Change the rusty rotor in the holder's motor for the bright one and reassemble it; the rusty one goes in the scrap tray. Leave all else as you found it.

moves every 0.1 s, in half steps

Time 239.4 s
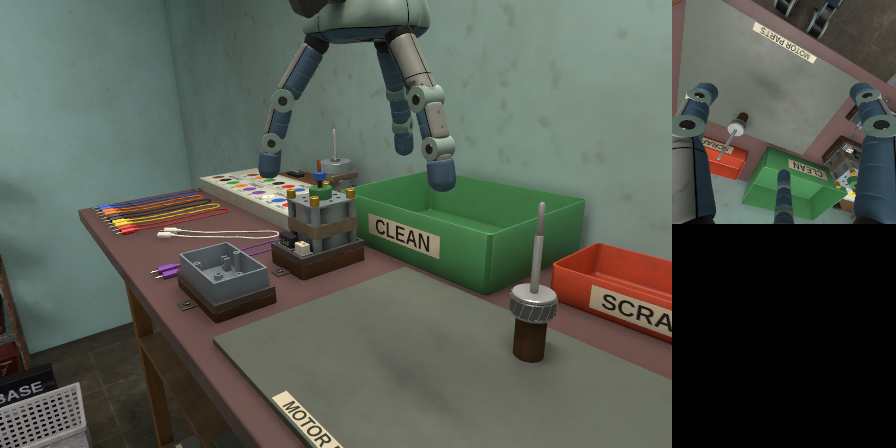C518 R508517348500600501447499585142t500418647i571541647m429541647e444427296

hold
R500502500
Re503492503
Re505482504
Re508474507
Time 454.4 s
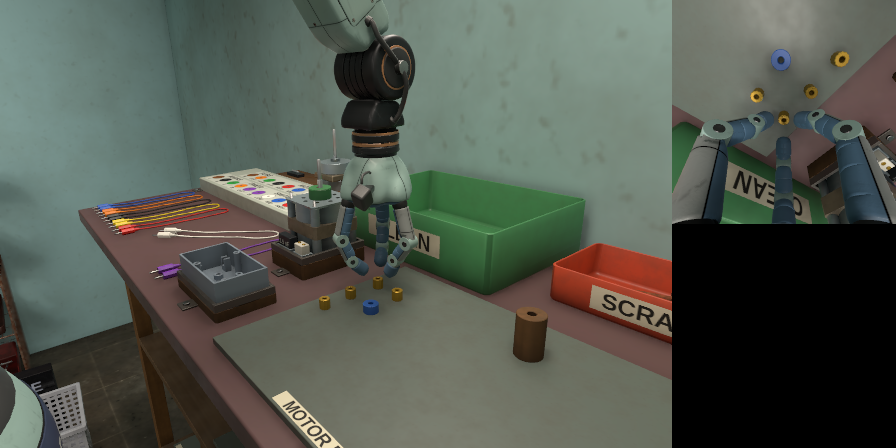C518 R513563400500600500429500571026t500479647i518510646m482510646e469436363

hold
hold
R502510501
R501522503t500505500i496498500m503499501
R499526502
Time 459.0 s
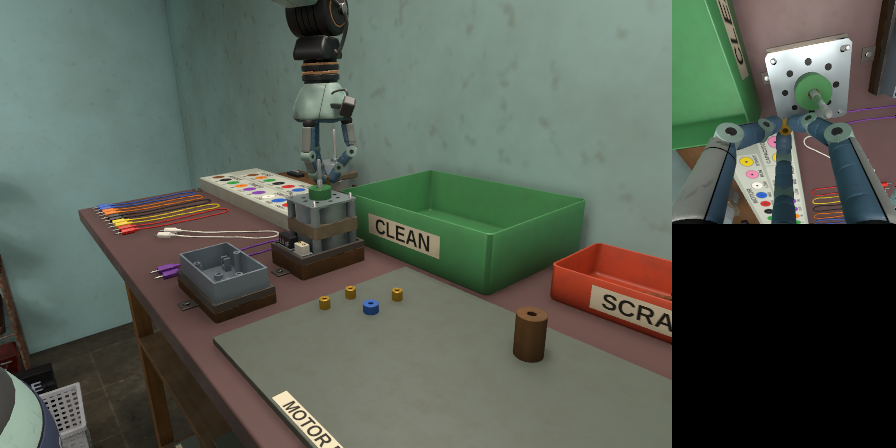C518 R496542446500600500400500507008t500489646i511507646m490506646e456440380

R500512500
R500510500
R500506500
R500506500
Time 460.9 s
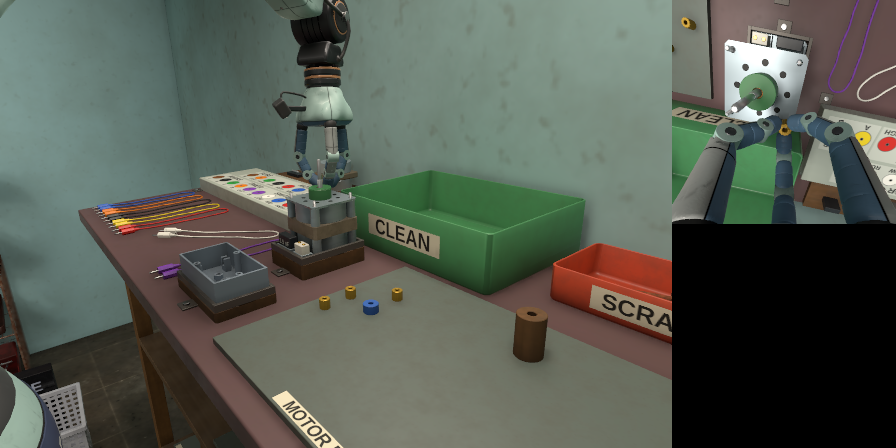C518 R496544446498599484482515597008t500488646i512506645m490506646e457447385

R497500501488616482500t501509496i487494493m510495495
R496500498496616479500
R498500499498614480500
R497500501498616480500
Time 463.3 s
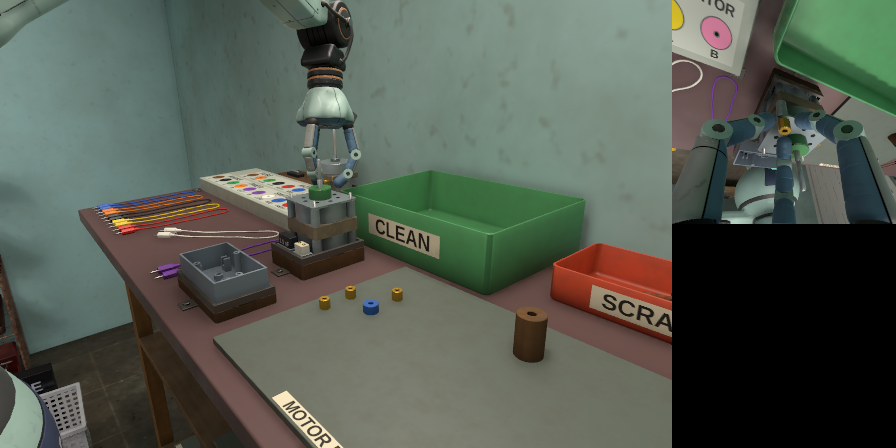C518 R495544446495596474561482423026t500479646i518511646m482511647e459455390

R500500500503386532500t500499501
R500502500503388532500
R502502501505386533500
R500500500505386533500
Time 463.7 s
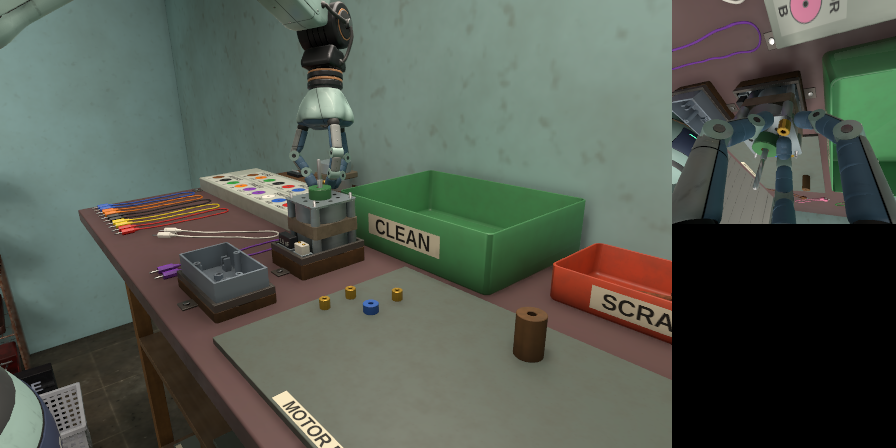C518 R495544446495596473600504496026t500479647i518511646m482511647e459455391

R500498500505388533500
R500498500505386533500
R500500500505386533500
R500500500504386530500
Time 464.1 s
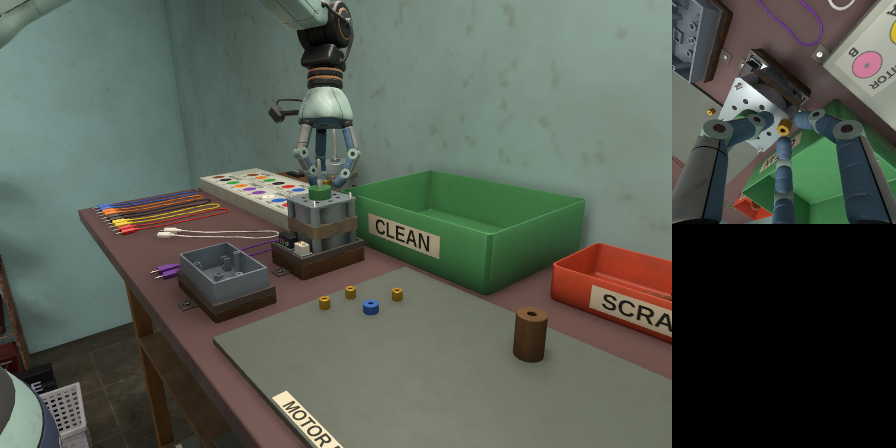C518 R495544446495596473566523571026t500479647i518511646m482511647e459455391

R500500500504386530500
R500500500505386533500
R500502500505386533500
R500500500503384532500
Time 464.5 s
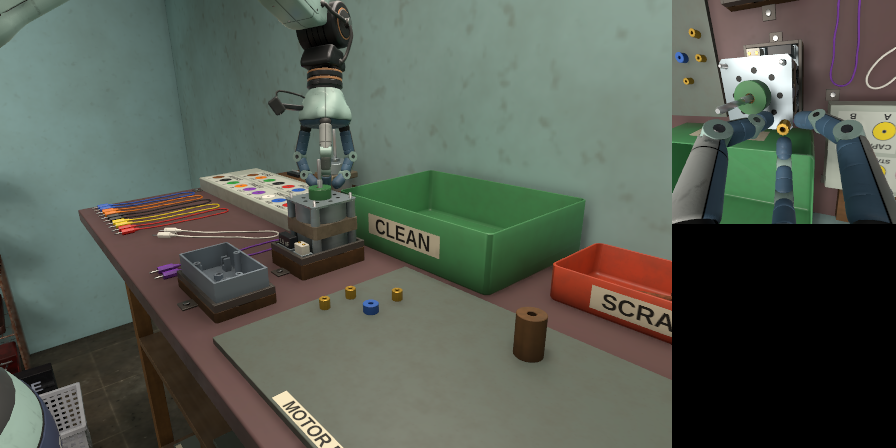C518 R495544446496596474484525596026t500479647i518511646m482511647e459455391

R500500500503384532500
R500500500503384532500
R500500500505386533500
R500500500505388533500
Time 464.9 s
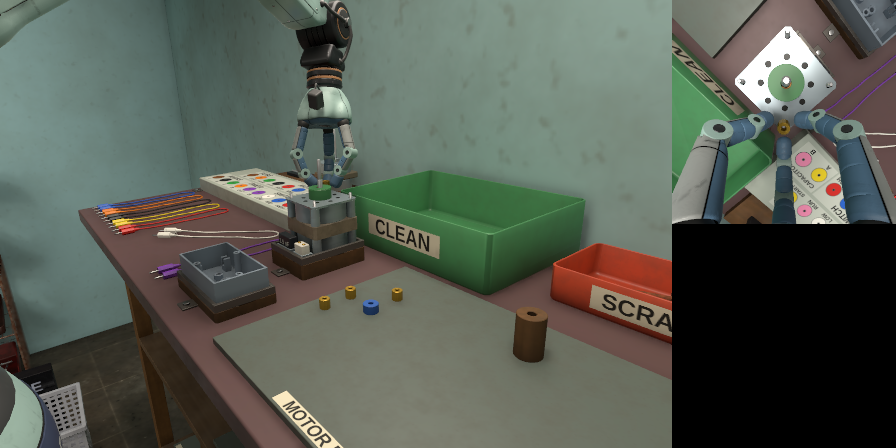C518 R495544446496596474414510550026t500479647i518511646m482511647e458455391

R500500500503386532500
R500500500503384532500
R500500500506384531500t500505500i497498500m504497500
R501500498511386531500
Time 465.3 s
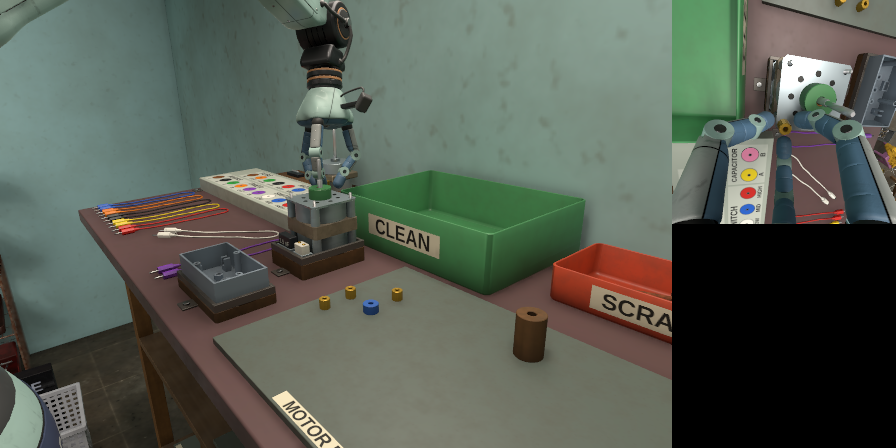C518 R495544446496597475407488467023t500481647i517510646m483510647e459455391

R499500497513394525500t500505500i496498500m504497500
R499500497514420517500t500505500i496498500m505498500
R501498498514450508500t500505500i496498500m505498500
R500498500509476504500t500505500i496498500m505498500
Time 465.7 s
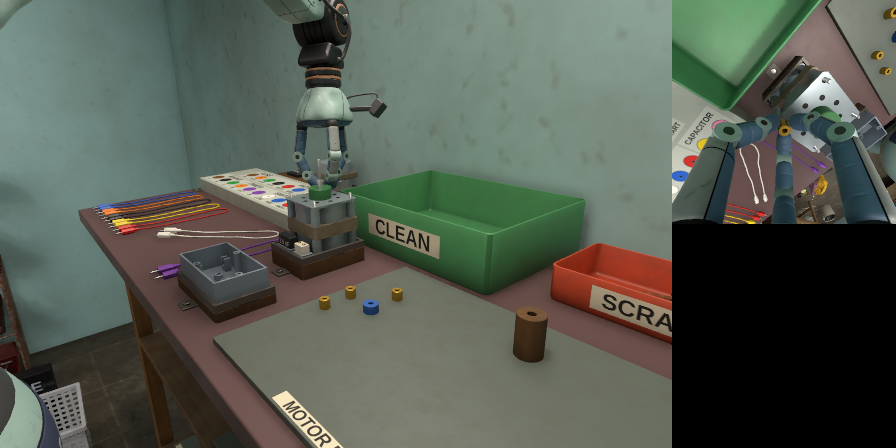C518 R496544446497598483438485423013t500487647i513508646m488507647e458450387

Rt500500499i496498501m505497500
Rt500500499i498499500m500500499
R500500500t500505498i496498498m505497497
R500500500499514497500t500509496i492495494m509494494
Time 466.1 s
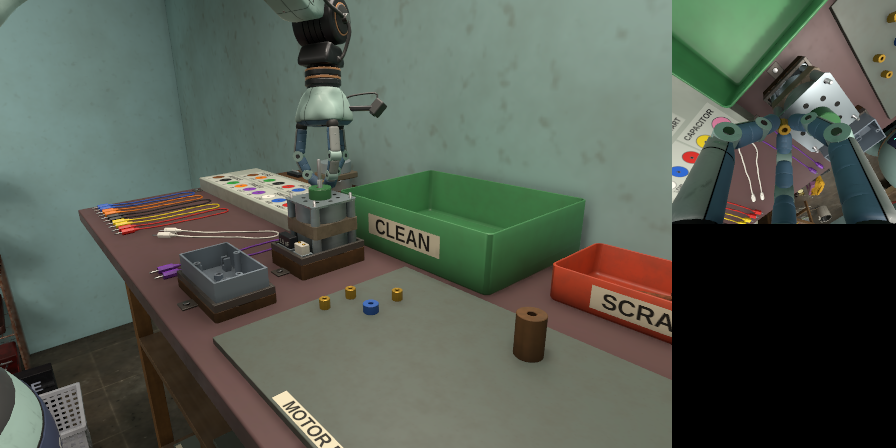C518 R495544446497599483437485423010t500487647i512507647m489507647e458449387

R500500500498558488500
R500500500499596482500i492495495m509494495
R500500500498612480500t500508497i490495495m510493495
R500500500496618479500t500509496i489495494m510492494
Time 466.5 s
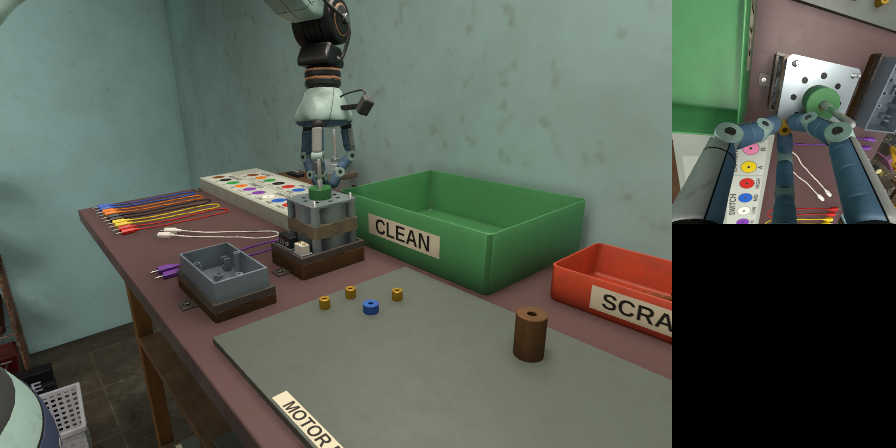C518 R495544446497599483402494482009t500488647i512506646m490507646e458448386

R500500500496618479500t500510495i487494493m511491493
R500500500496618479500
R498500499496616479500i487495493
R498500499496616479500
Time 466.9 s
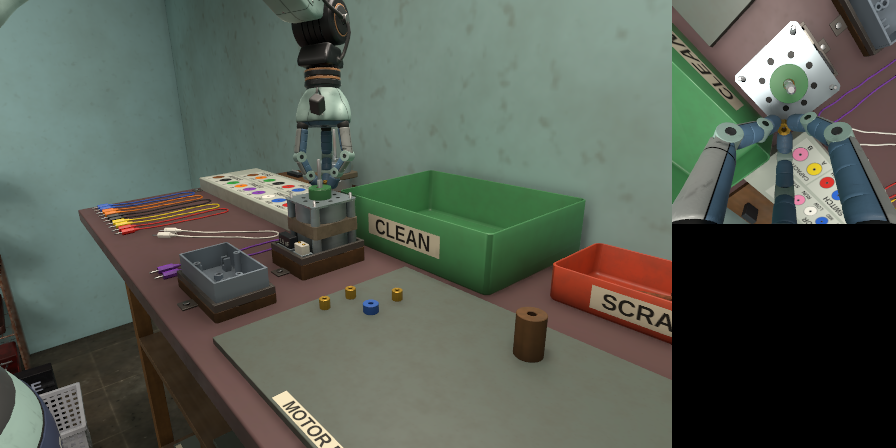C518 R495544446498598483424509564008t500488647i511505646m490506646e458449387

R500500500498616480500
R500500500498616480500
R500500500496618479500
R500500500496616479500
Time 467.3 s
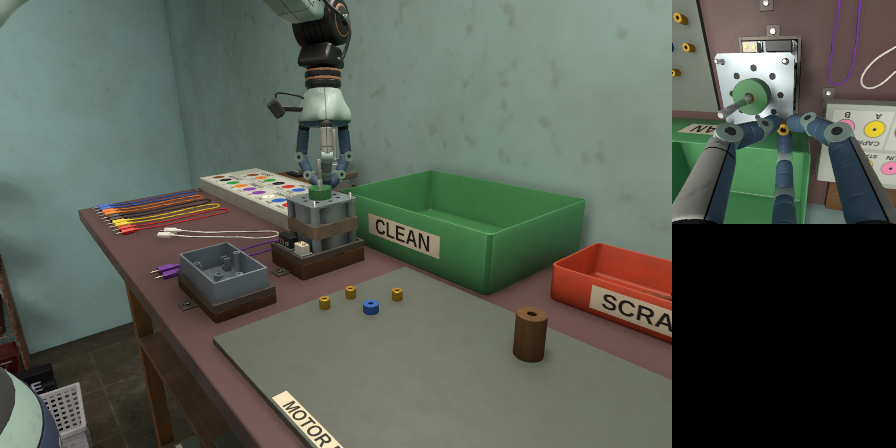C518 R495544446497598483502517598008t500487647i511505645m490506646e458449387

R500500500496616479500
R500500500496616479500i489496495m510491494
R499500502496618479500
R499500502496618479500
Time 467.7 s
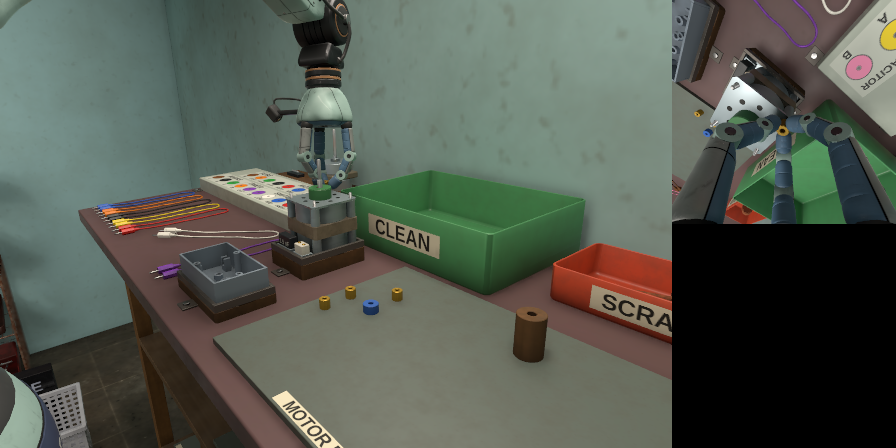C518 R495544446497598482578513561008t500487647i510505645m489506647e458449387

R500500500498614480500
R500500500498616480500
R500500500496618479500t500511495i492496496m513491492
R500500500496616479500
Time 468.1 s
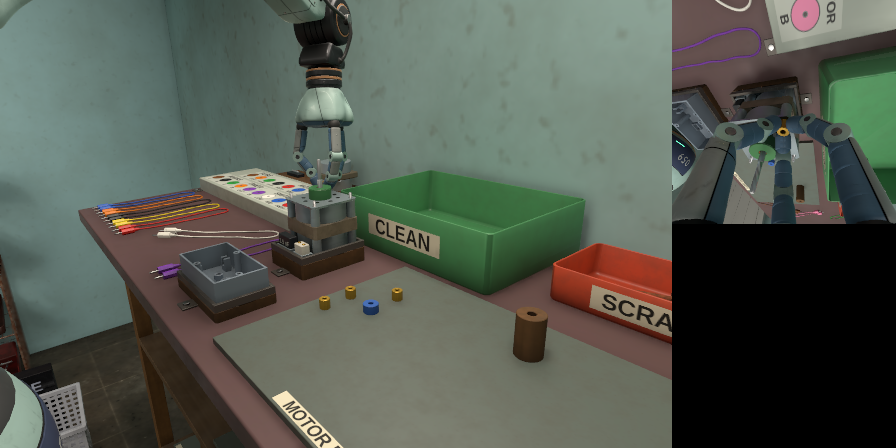C518 R495544446496598483598500479008t500488646i510506645m488506647e458449387

R500500500497618477500
R500500500496616479500
R500500500496618479500
R500500500496614479500
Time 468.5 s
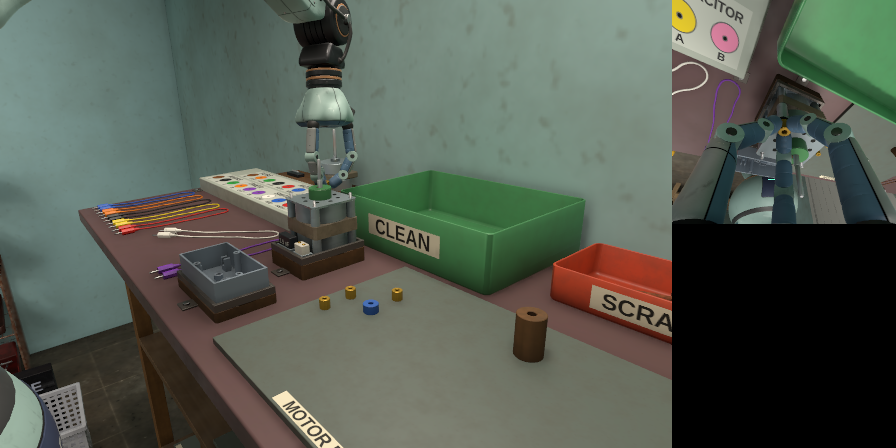C518 R495544446497598483545486412008t500489646i510506645m489506647e458449387

R500500500496614479500
R498500499498608480500
R498500499498584484500i490495495m513489491
R500500500498550490500t500506497i493497496m509493494
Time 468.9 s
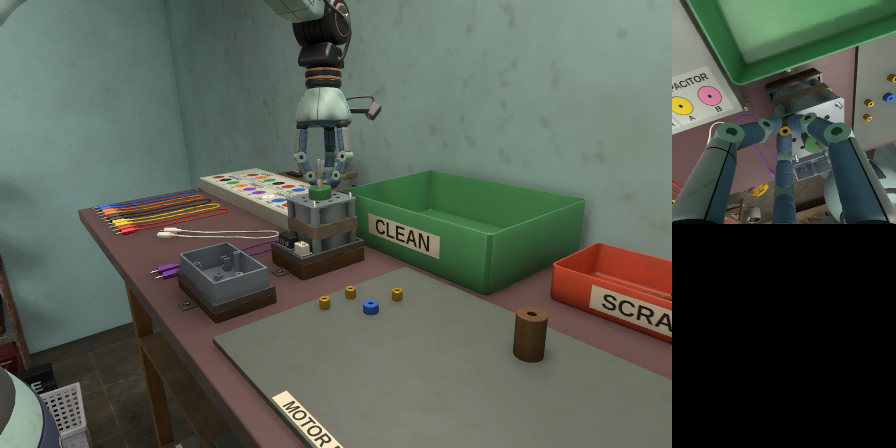C518 R496544446497599483477483404008t500489646i511506646m489507647e458449387

R500500500495524496500t500501499i498499499m502498499
R500500500492494503500t500498500i501501500m498501500
R499502502489444515500t500497500i503502500m496502500
R499502502489404526500t500494500i505504500m493504500
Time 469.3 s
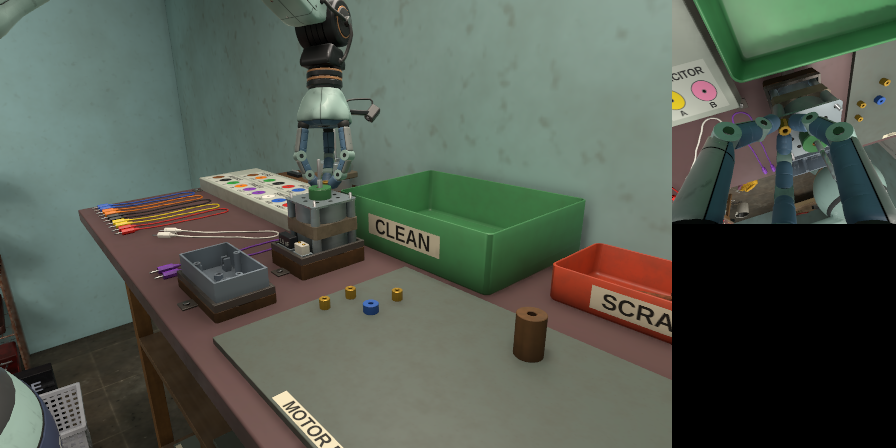C518 R495544446496597477499477403014t500486647i513508646m487508647e458452389

R499502502495386531500t500491500i507505500m493504500
R502500501502386531500t500493500i505503500m495502499
R501500498503386532500t500497500i502501500m498501499
R501500498505384533500
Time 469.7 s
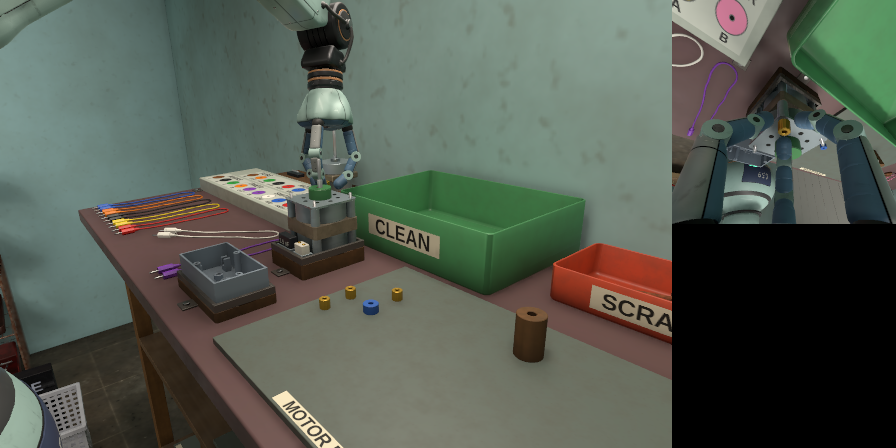C518 R495544446495596473577486437027t500479647i518511646m482510646e459455391

R500500500505386533500
R500500500505386533500
R500500500503386532500
R500498500504388530500
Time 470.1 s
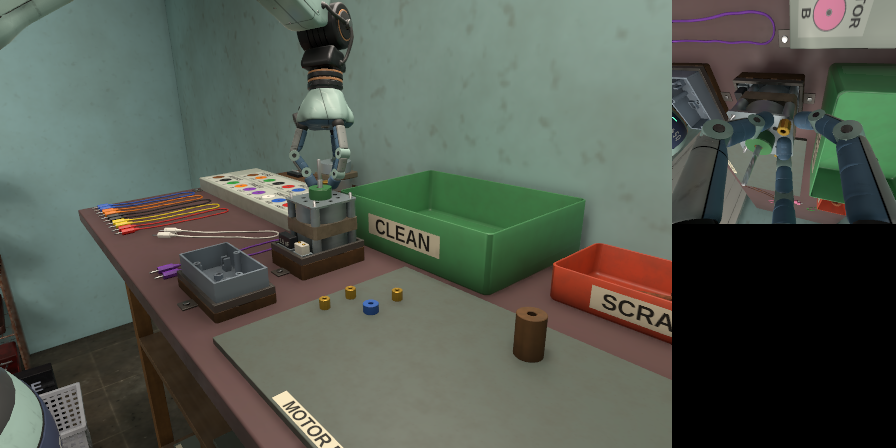C518 R495544446496596473598509517026t500479646i518511646m481511646e459455391

R500500500505388533500
R500500500505386533500
R502500501505384533500
R499500502503386532500
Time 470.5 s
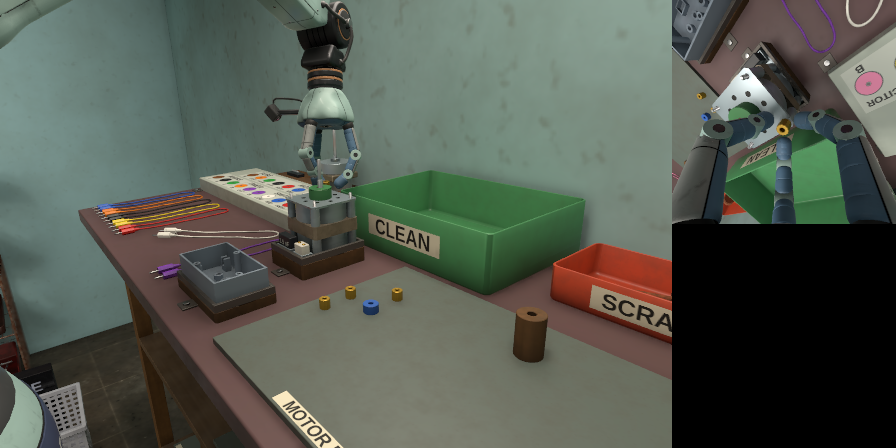C518 R496544446496596474547525584026t500479646i518511646m481511646e459455391

R500500500503386532500
R500500500505386533500
R500500500505386533500
R500500500505386533500
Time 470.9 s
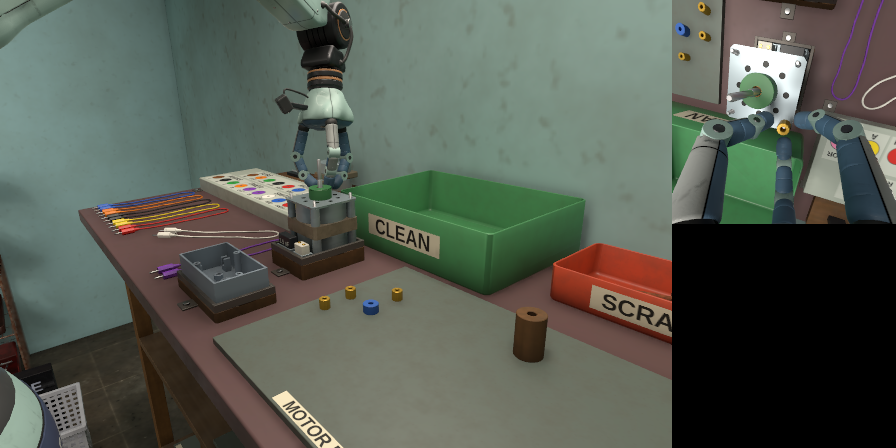C518 R495544446496596473462523589026t500479646i518511646m481511646e459455391

R500500500504388530500
R500500500504386530500
R500500500505386533500
R500500500505386533500
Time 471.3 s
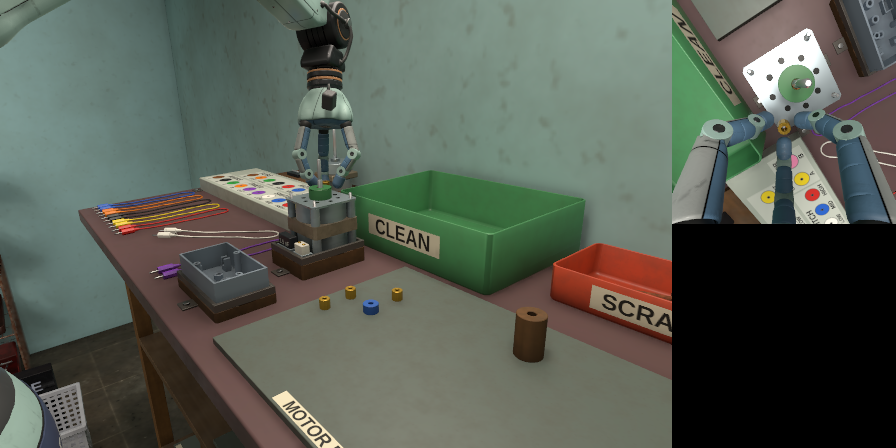C518 R495544446496596474405504530026t500479646i518511646m481511646e459455391

R500500500503386532500
R498500499506386531500t500505500i497498500m504498500
R498500499509386530500
R501498498513394525500t500505500m504498500
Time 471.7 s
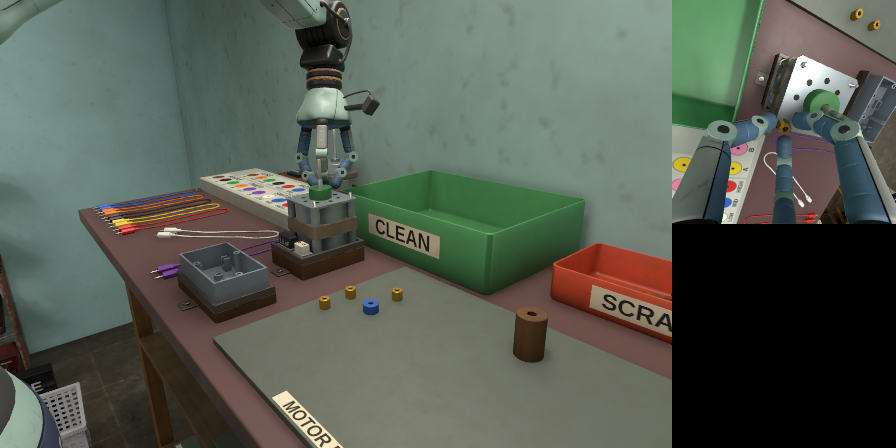C518 R495544446496597476416484449020t500483647i516509646m484509646e458454390

R501500498516418518500t500505500i497498500m504497500
R501500498516448509500t500505500i497498500m504497500
R501500498509476504500t500505500i497498500m504497500
Rt500503500i496498500m504498500
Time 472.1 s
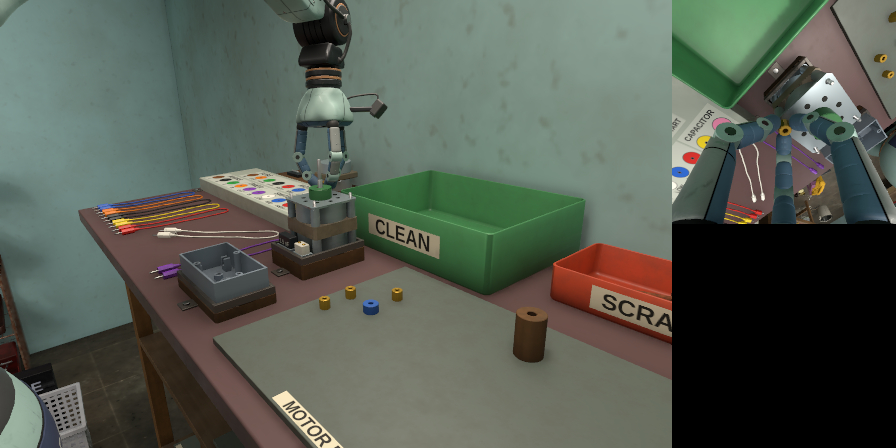C518 R496544446497599484439485423012t500487647i513507646m488507647e458449387

Rt500499500m501500500
Rt500502499i499500500m502499499
R498500499499514497500t500506497i495497497m507496496
R500500500498558488500t500509496i492495495m510494494
R500500500497598481500m509495495
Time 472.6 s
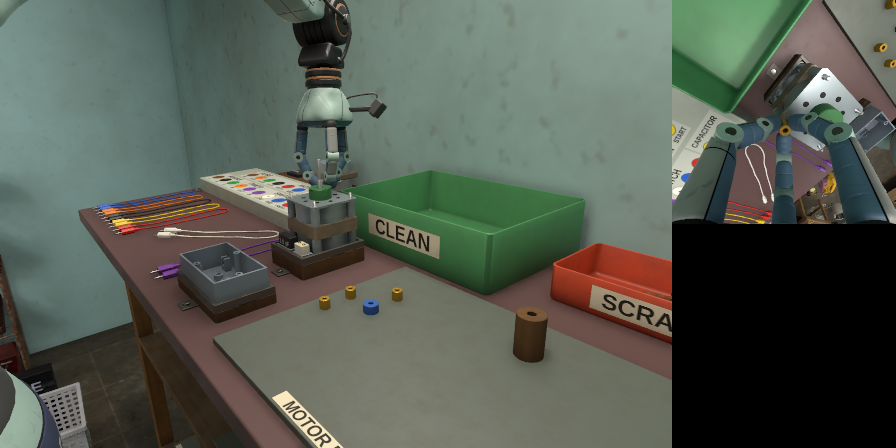C518 R496544446497599483425487436009t500488647i512506646m489506646e458449387

R499500497496612479500t500509496i491495495m509494495
R499498497496616479500i490495495m510494495
R498498499498616480500t500511495i489495494m511493494
R498500499498616480500
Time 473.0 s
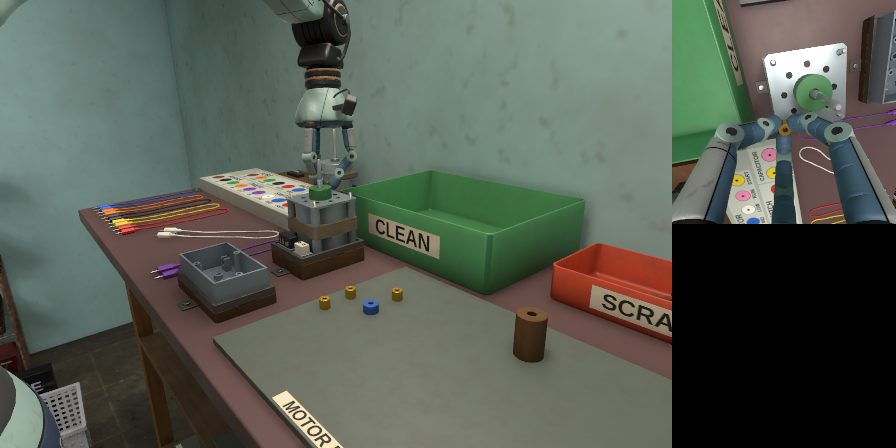C518 R496544446498599483401500516009t500488647i512506646m490506646e458448386

R499498497496616479500
R498498499496618479500
R496500498496614479500i489495494
R496498498496616479500
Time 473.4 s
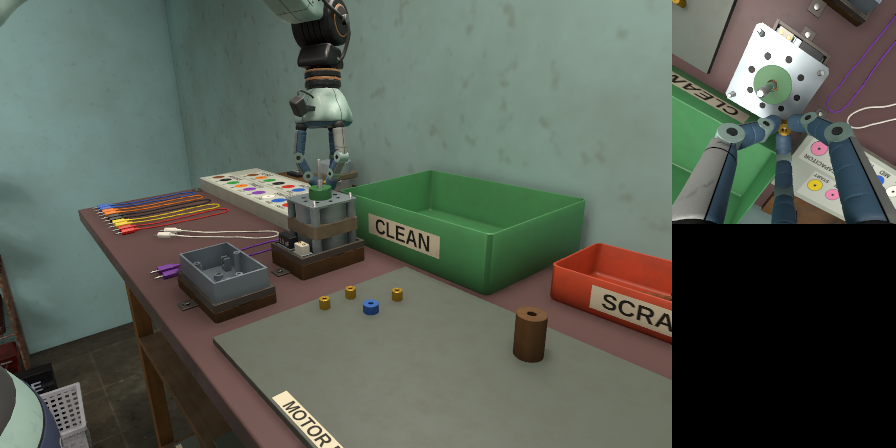C518 R496544446498598483448514585008t500488647i511506646m489506646e458449387

R497498501498618480500
R497498501498618480500
R497498501498616480500
R497500501496618479500
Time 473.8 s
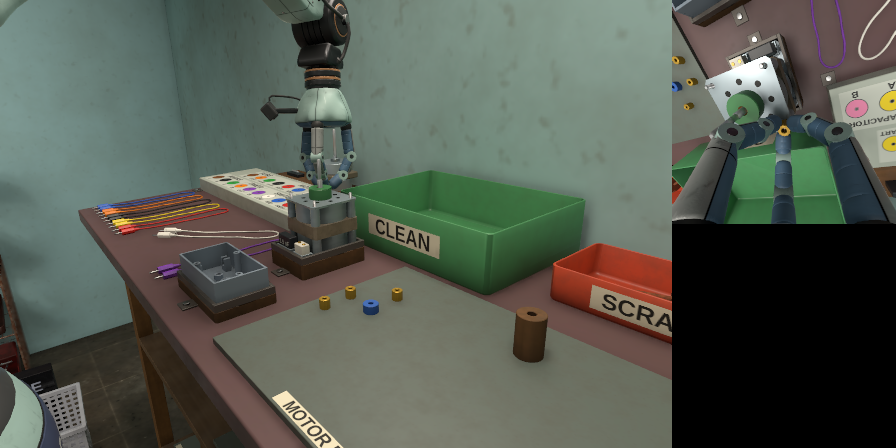C518 R495544445498598483534517592008t500488647i511506645m489506646e458449387

R497500501496616479500
R497500501498616480500
R499498502498614480500
R499498502498616480500
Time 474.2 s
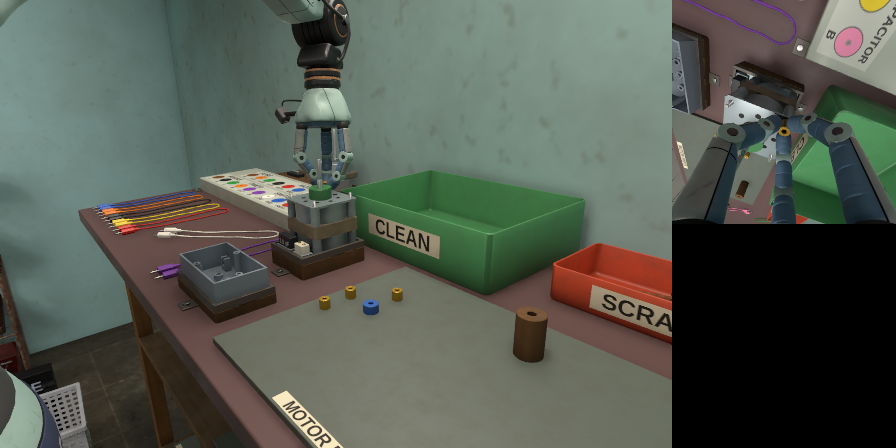C518 R495544446497598483594508532008t500489647i511506645m489506647e458449387

R499500502496616479500
R499500502496616479500
R499500502496616479500t500510494i491495495m512492492
R500500500498614480500
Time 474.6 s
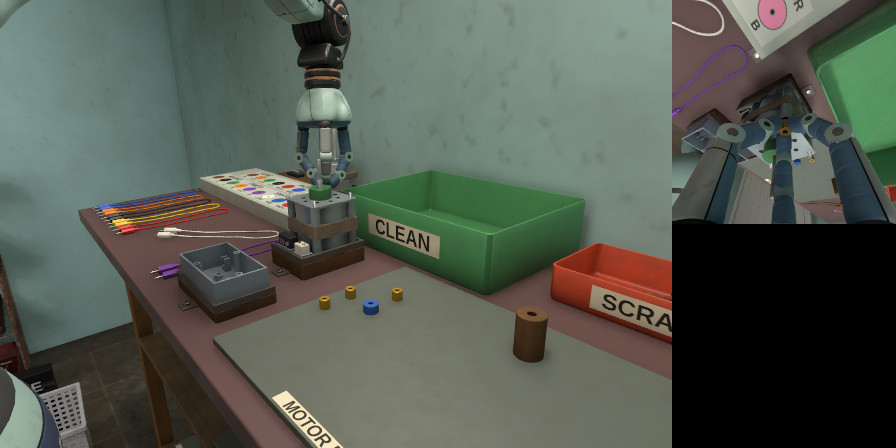C518 R495544446497598483586494449008t500490646i511507645m489506647e458449387

R502500501498618480500
R502498501496618479500
R502498501496616479500
R501500498496606479500
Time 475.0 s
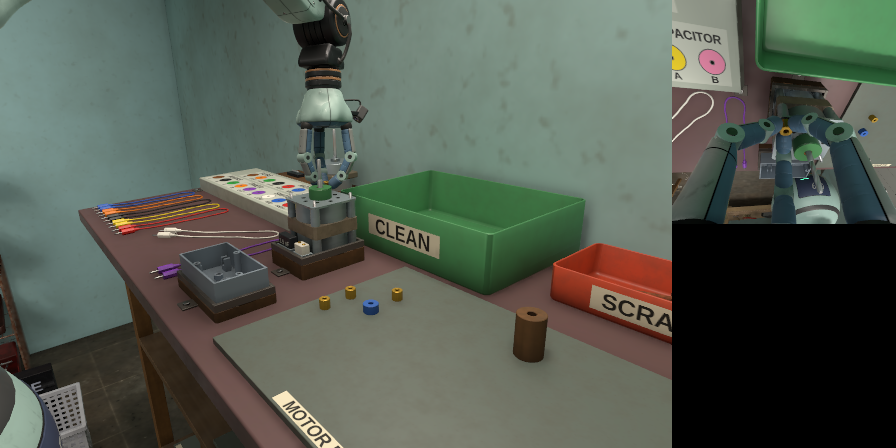C518 R495545446497599483515484402008t500490646i512507645m489506646e458449387

R501498498498582484500
R501498498498554490500t500506498i493496497m508495496
R501498498495526496500t500502499i498499499m502499499
R500500500492494503500t500499500i501501500m498501500
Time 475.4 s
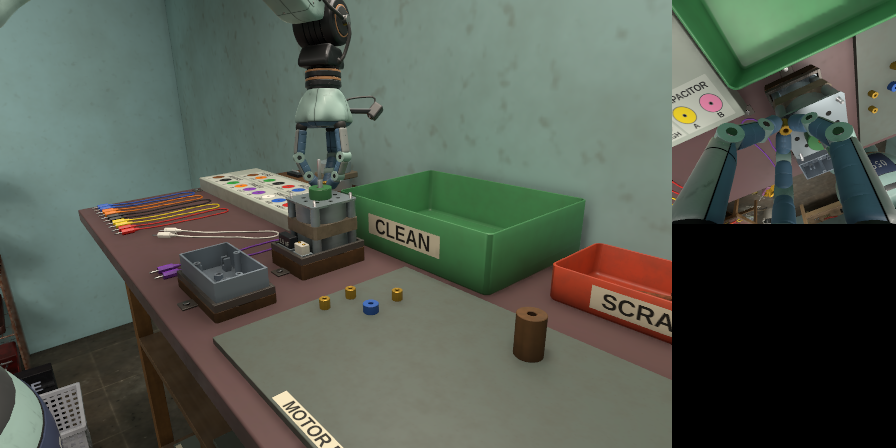C518 R495544446497598482471482406009t500489647i512507646m489506646e458449387

R500500500489442515500t500497499i503502500m497502500
R499500502489402526500t500493500i505504500m494504500
R499500502495388531500t500491500i507504500m493505500
R500500500502386531500i503502500m495503500
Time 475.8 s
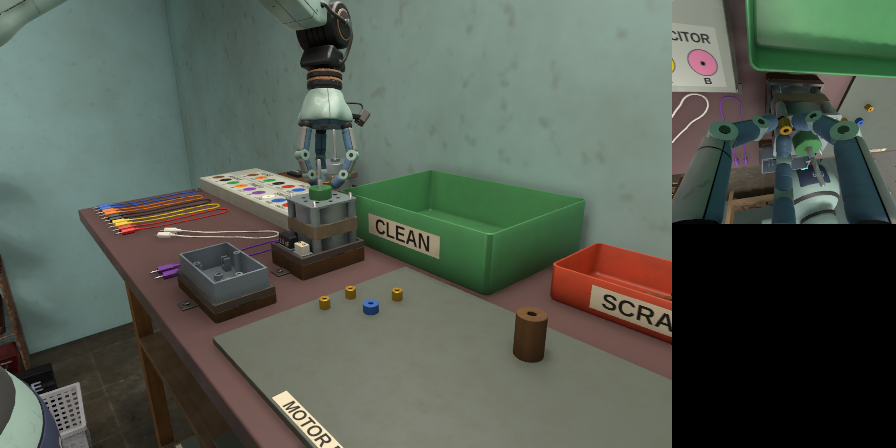C518 R495544446495597474531477408021t500482646i517510646m484509646e459455390

R501500498503384532500t500497500m498502500
R501500498503386532500
R500502500505388533500
R500500500505386533500i500500501
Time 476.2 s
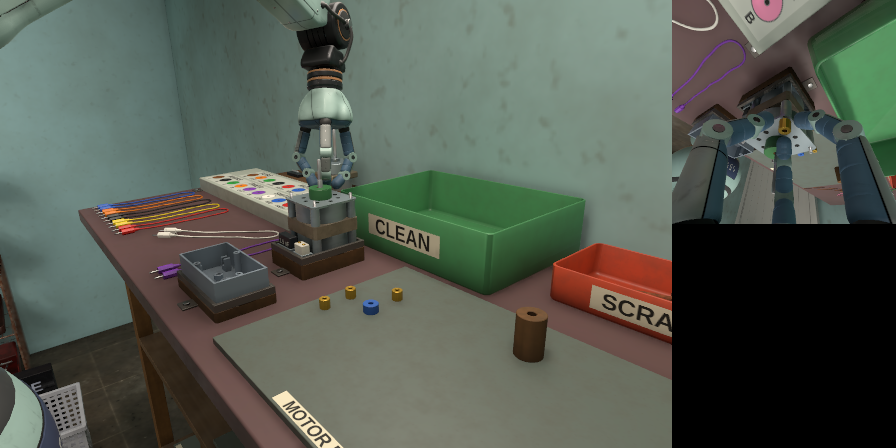C518 R495544446495596473594495465026t500479646i518511646m482511646e459455391

R500500500505388533500
R500500500503388532500
R500500500504388530500
R499500502505384533500
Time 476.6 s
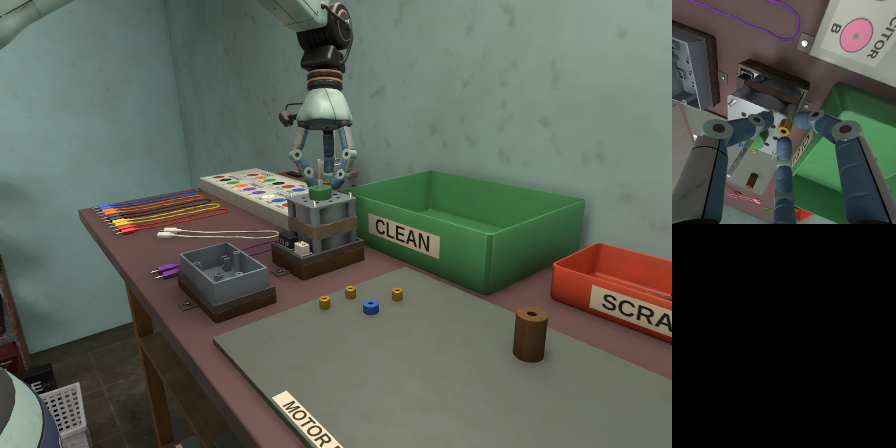C518 R495544446496596473587517547026t500479646i518511647m482511646e459455391

R500500500505388533500
R500500500505388533500
R500498500504388530500
R500500500504386530500
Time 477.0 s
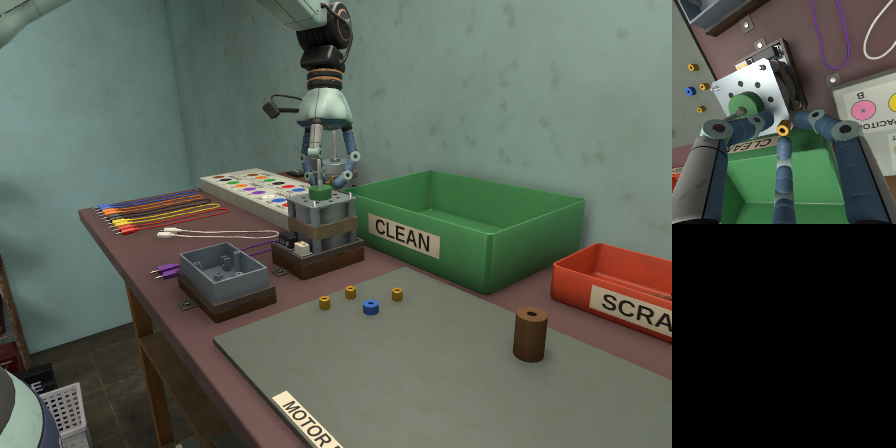C518 R495544446496596473516527595026t500479646i518511647m482511646e458455391

R500500500503386532500
R500500500503386532500
R500500500505386533500
R500500500505386533500
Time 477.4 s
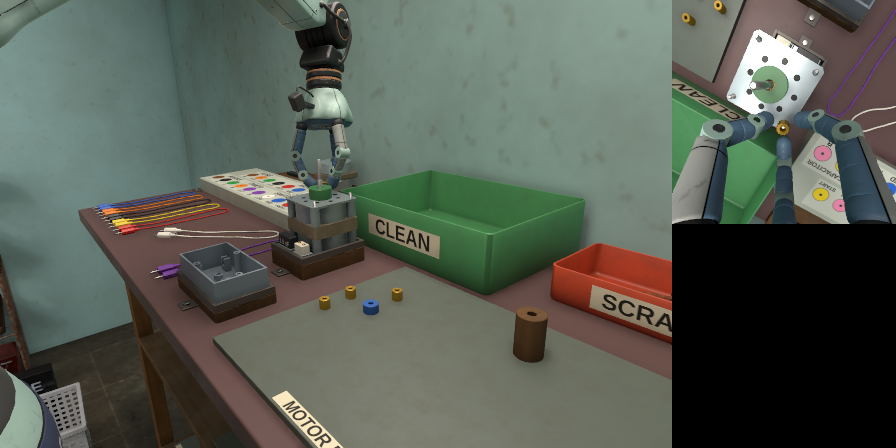C518 R495544446496596474434517573026t500479646i518511647m482511646e458455391

R500500500503386532500
R500500500503386532500
R500502500504388530500
R500500500506388531500t500505500i495497500m504497500
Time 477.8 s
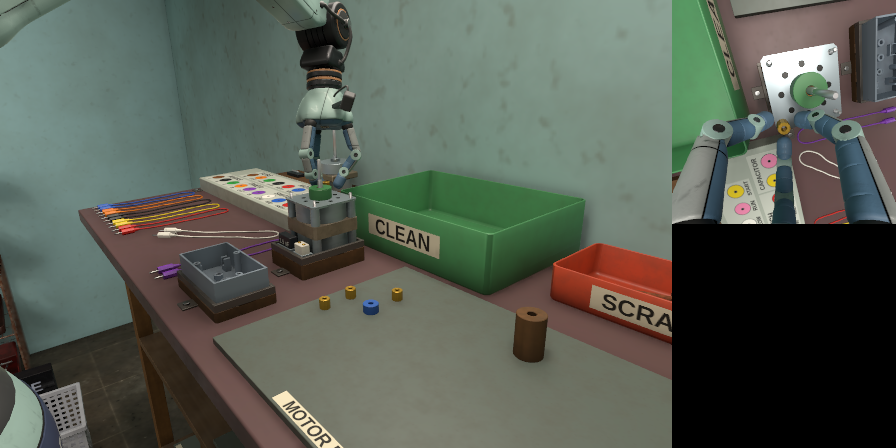C518 R495544446496596474400496498026t500479646i518511647m482511646e458455391

R498500499509388530500
R501500498512392527500i495497500
R501498498516418518500t500505500i495497499m504498500
R501498498516448509500t500505500i495497499m504498500
